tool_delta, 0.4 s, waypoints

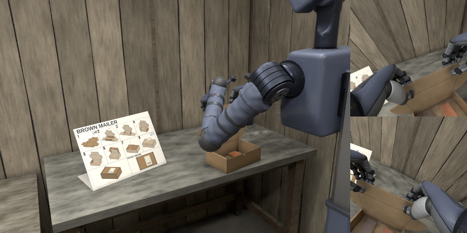R 298 435 1569, -36 93 -8, -55 -14 82, 7, tips 15 35 125, 21 57 126, 4 58 125, -12 60 121, -28 60 109. L 182 435 1490, 21 93 29, 55 13 -83, 10, tips 15 -33 124, 21 -59 125, 4 -58 125, -12 -57 122, -28 -59 109. Base. Camera 1522, -1 30 96, 100 4 0

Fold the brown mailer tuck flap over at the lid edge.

R500500500500500500493t501511498i500492499m500493499r500492500l500491500 L500500500500500500490t500495501i500508500m500507500r500505500l500507500 B500500500
